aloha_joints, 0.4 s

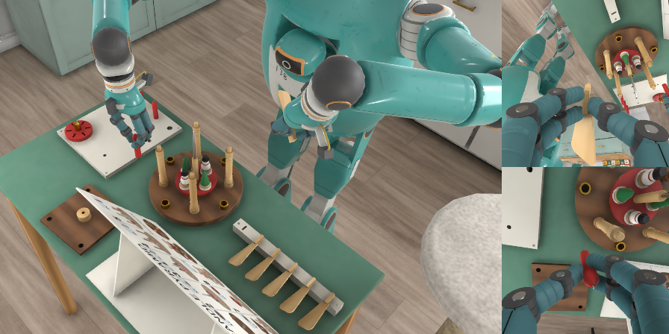R joints 87 52 -60 84 90 -95 -47, 534 -165 168, -1 7 -100, -14 99 7, 2, tips 0 -9 145, 12 9 146, -12 10 146. L joints 104 70 -68 87 -46 98 13, 432 174 337, -29 -41 -86, 81 -59 0, 1, tips 0 10 145, 12 -8 146, -12 -8 147. Torso joints 471. Base. Camera 1012 501 976, -54 -39 -75, -62 78 4
[1.811, 1.213, -1.181, 1.519, -0.794, 1.714, 0.227, 0.01, 0.000, 0.010, 0.145, 0.012, -0.008, 0.146, -0.012, -0.008, 0.147, 1.524, 0.900, -1.048, 1.471, 1.574, -1.654, -0.828, 0.01, 0.000, -0.009, 0.145, 0.012, 0.009, 0.146, -0.012, 0.010, 0.146, 0.471, 0.000, 0.000, 0.000]

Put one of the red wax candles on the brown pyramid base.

[1.815, 1.215, -1.179, 1.522, -0.793, 1.715, 0.230, 0.00, 0.000, 0.001, 0.141, 0.012, -0.001, 0.143, -0.012, 0.000, 0.144, 1.564, 0.688, -1.095, 1.344, 1.506, -1.608, -0.670, 0.00, 0.000, 0.000, 0.141, 0.012, 0.002, 0.143, -0.012, 0.003, 0.144, 0.471, 0.000, 0.000, 0.000]
